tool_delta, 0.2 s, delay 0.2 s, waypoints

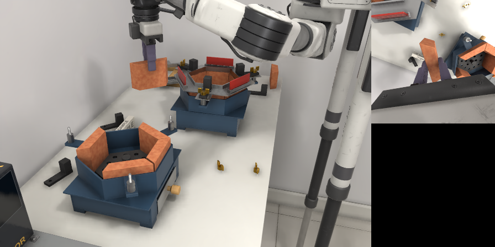R -99 326 894, 1 100 1, 38 0 -92, 26. Base. Camera 1369, 0 50 87, 100 0 0

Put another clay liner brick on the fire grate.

R414576512499499508474 B500500500
